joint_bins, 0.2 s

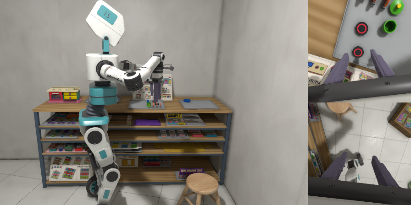R joints 72 72 -51 123 -83 111 -101, 352 -328 240, 0 0 -100, -48 -88 0, 70. L joints 79 47 -82 55 -97 86 -67, 573 433 90, 0 1 -100, -96 -26 0, 62. Torso joints 385. Base. Camera -55 -1590 565, 28 92 -26, 96 -29 2

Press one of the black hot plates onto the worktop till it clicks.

128 128 128 128 128 128 128 140 127 127 128 126 128 127 126 124 128 128 128 128
